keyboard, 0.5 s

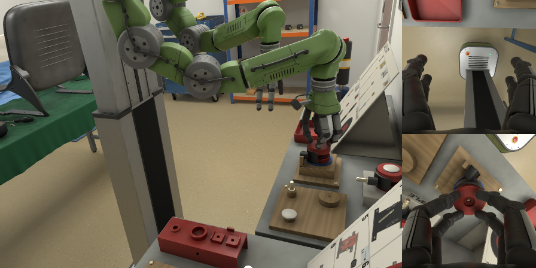R 285 432 787, 0 100 0, -30 0 95, 21, tips 18 -20 145, 18 17 145, -18 17 145, -18 -16 145. L 189 368 985, 0 100 0, -42 0 -91, 126, tips 18 74 147, 18 -74 147, -18 -74 147, -18 74 147. Base. Camera 536, -5 43 90, 99 11 0

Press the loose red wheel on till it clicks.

R> a1 f15 z10 thumb 0 -10 5 index 0 15 6 middle 0 15 6 ring 0 -18 6 L> a1
